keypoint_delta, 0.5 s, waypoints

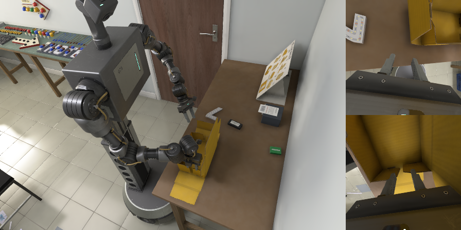R -30 1079 606, 2 100 -1, 92 -2 -38, 40. L -18 1087 967, 28 86 -43, -64 -16 -75, 45. Base. Camera 1944, -9 73 68, 99 13 0

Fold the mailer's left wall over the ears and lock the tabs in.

R498514498493500503501502499 L611531466495488484475510492 B500500500
